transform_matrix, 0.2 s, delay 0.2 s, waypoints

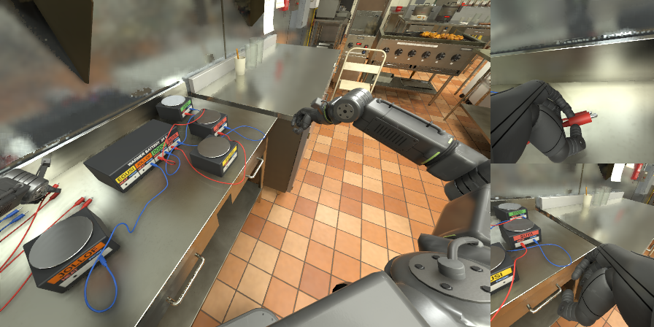R 561 -359 210, 20 50 -84, 94 -34 2, 8, tips 15 25 91, 15 55 91, 5 36 62, -8 33 56, -18 32 50. L 708 481 51, 46 -13 -88, -27 -96 0, 3, tips 15 -27 90, 15 -49 92, 5 -37 55, -9 -35 49, -18 -35 45. Base. Head -20 45. Camera 132 -29 560, 66 -24 -71, -34 -94 0
right matrix: 0.270 0.942 0.201 0.561 0.796 -0.336 0.503 -0.359 0.541 0.024 -0.840 0.210; gripper: 0.008; thumb: 0.015 0.025 0.091; index: 0.015 0.055 0.091; middle: 0.005 0.036 0.062; ring: -0.008 0.033 0.056; little: -0.018 0.032 0.050
left matrix: 0.844 -0.274 0.460 0.708 -0.243 -0.962 -0.128 0.481 0.478 -0.004 -0.878 0.051; gripper: 0.003; thumb: 0.015 -0.027 0.090; index: 0.015 -0.049 0.092; middle: 0.005 -0.037 0.055; ring: -0.009 -0.035 0.049; little: -0.018 -0.035 0.045
base: 0.000 0.000 0.000
head: -0.348 0.784

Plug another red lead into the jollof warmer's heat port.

right matrix: 0.272 0.940 0.207 0.560 0.793 -0.341 0.504 -0.359 0.545 0.027 -0.838 0.211; gripper: 0.009; index: 0.014 0.055 0.091; middle: 0.005 0.037 0.062; ring: -0.008 0.034 0.055; little: -0.018 0.033 0.049
left matrix: 0.582 -0.182 0.793 0.653 -0.183 -0.979 -0.090 0.494 0.792 -0.092 -0.603 0.207; gripper: 0.000; thumb: 0.015 -0.034 0.087; index: 0.016 -0.042 0.088; middle: 0.005 -0.038 0.053; ring: -0.009 -0.036 0.048; little: -0.018 -0.035 0.043
base: 0.000 0.001 -0.001
head: -0.346 0.784
